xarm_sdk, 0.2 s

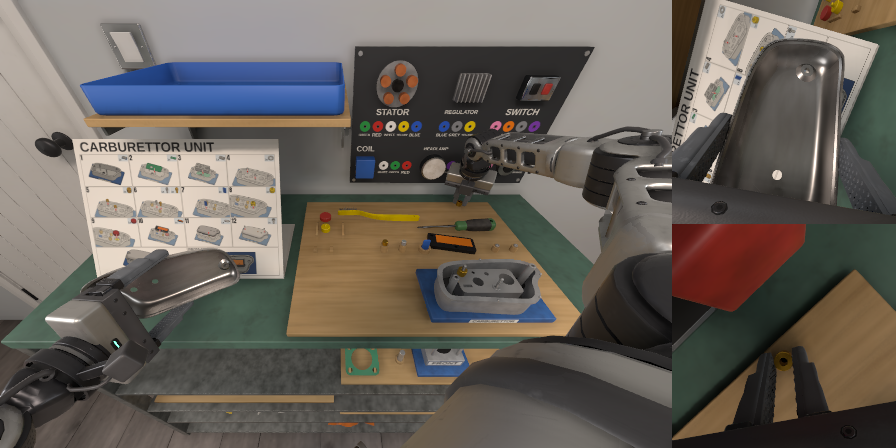R 417 -695 33, 15 -31 -94, -89 -45 0, 16. L 446 45 136, 71 -68 -20, -25 3 -97, 89. Base. Head -33 40. Camera 111 -46 450, 64 -42 -64, -54 -84 0
right.set_servo_cartesian([416.7, -694.8, 33.1, 180.0, -20.1, -63.3])
right.set_gripper_position(124)
left.set_servo_cartesian([445.8, 44.9, 135.8, -101.9, -8.7, -131.9])
left.set_gripper_position(688)
base.move(0.0, 0.0, 0.0)
head.move(-33.0, 40.0)

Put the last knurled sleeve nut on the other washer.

right.set_servo_cartesian([416.6, -694.8, 33.1, 180.0, -20.1, -63.2])
right.set_gripper_position(78)
left.set_servo_cartesian([445.6, 44.9, 136.1, -101.8, -8.7, -131.9])
left.set_gripper_position(611)
